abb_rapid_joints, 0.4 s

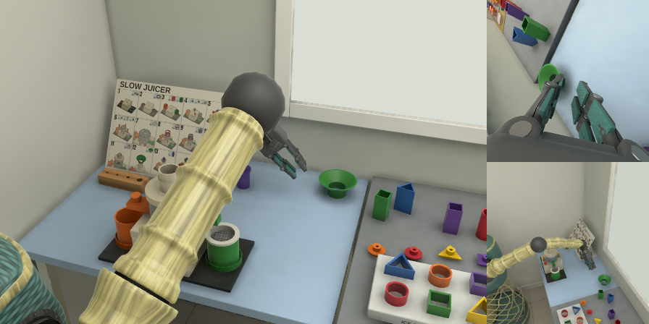R joints 123 14 26 74 -77 -71 26, 952 -319 121, 18 -62 -76, -23 73 -64, 27. Torso joints 505. Base. Camera -293 -594 926, 80 28 -53, 32 -95 -1
MoveAbsJ [123.1,13.9,26.4,74.0,-77.3,-71.4,25.5], vmax, fine, tool0;
g_MoveTo 26.7;
Set_torso [505.0];
Set_base [0.0,0.0,0.0];

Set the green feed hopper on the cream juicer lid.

MoveAbsJ [117.4,11.7,22.9,67.0,-82.6,-67.8,24.2], vmax, fine, tool0;
g_MoveTo 26.9;
Set_torso [504.2];
